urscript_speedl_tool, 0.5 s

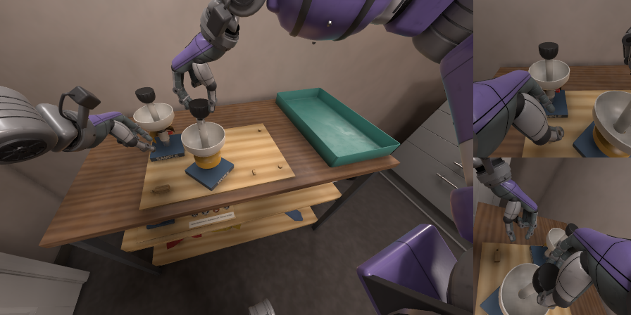R -90 184 342, 0 100 0, -92 0 38, 43, tips 15 13 124, 24 71 125, 6 71 125, -10 42 56. L -222 266 299, 46 85 26, 49 0 -87, 16, tips 15 -25 124, 15 -69 126, 7 -44 74, -10 -40 66. Base. Head -24 47. Camera 447, 0 73 68, 100 0 0

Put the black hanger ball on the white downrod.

speedl(in_tool([0.000, 0.010, 0.018, -0.02, -0.08, -0.02]), a=5) # right
rq_move(180) # right
set_thumb([0.000, 0.000, 0.000]) # right
set_index([0.000, 0.000, 0.000]) # right
set_middle([0.000, 0.000, 0.000]) # right
set_ring([0.000, 0.000, 0.000]) # right
speedl(in_tool([0.000, 0.000, 0.000, 0.00, 0.00, 0.00]), a=5) # left
rq_move(213) # left
set_thumb([0.000, 0.000, 0.000]) # left
set_index([0.000, 0.000, 0.000]) # left
set_middle([0.000, 0.000, 0.000]) # left
set_ring([0.000, 0.000, 0.000]) # left
set_base([0.000, 0.000, 0.000])
set_head([0.00, 0.00])
